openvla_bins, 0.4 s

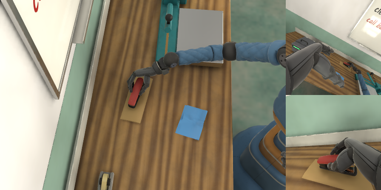R -33 -21 1630, -32 89 32, -94 -35 3, 28, tips 17 23 123, 25 67 125, 6 67 124, -14 58 120. L 462 157 996, -33 -49 81, 90 -43 10, 96, tips 17 13 122, 29 -106 124, 6 -107 125, -18 -107 121. Camera 1515, -2 -46 -89

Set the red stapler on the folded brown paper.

128 131 131 127 128 128 34 128 128 128 128 128 128 128 128 128 128 128 128 128 128 128 128 128 128 255 128 128 128 128 128 128 128 128 128 128 128 128
